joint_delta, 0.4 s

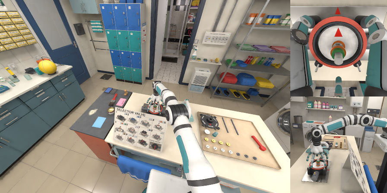R joints -23 71 38 1 72 -14, 741 296 106, -1 1 -100, 80 60 -1, 158, tips 0 -90 146, 86 -28 146, 53 73 146, -53 73 146, -86 -28 146. Torso joints 767. Base. Head 15 41. Camera 25 211 860, 72 19 -66, 26 -97 0

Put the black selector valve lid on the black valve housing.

R500492498500512500500i500500500m500500500r500499500l500500500
